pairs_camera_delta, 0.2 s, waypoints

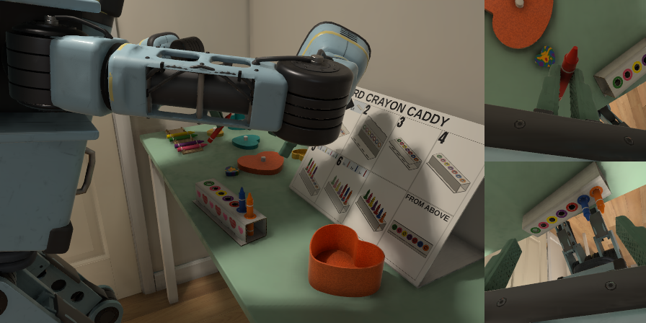R 79 -46 828, -45 83 33, 11 42 -90, 110. L -59 -106 1060, 42 90 10, -20 20 -96, 13. Base. Camera 500, -2 -91 -42

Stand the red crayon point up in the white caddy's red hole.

R: position x=+0 y=+0 z=+0 | L: position x=+9 y=+22 z=-46 rotation rx=-0.9 ry=+7.2 rz=-6.0 grip=-4 | base forward=+0 left=+0 turn_left=+0.0
